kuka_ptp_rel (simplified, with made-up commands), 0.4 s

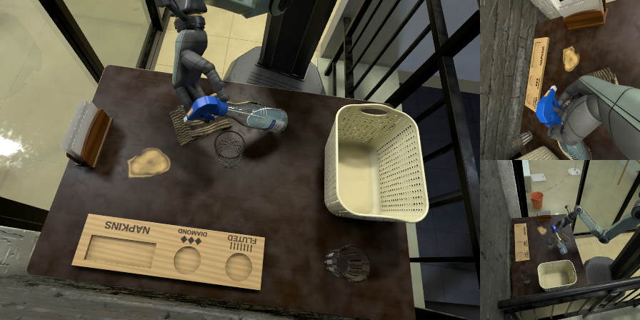R joints 29 14 111 44 -95 85, 636 -69 896, 46 86 -20, 43 -42 -80, 35, tips 21 24 149, 27 92 150, 4 64 151, -16 73 145. Torso joints 538. Base. Camera 929 70 1401, -36 -7 -93, -35 93 6

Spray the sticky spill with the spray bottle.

PTP_REL {A1 2.27, A2 1.58, A3 -5.29, A4 3.92, A5 -1.45, A6 -10.14}
GRIP(19.6)
SET_thumb({thumb_x -1.6, thumb_y 0.3, thumb_z 0.0})
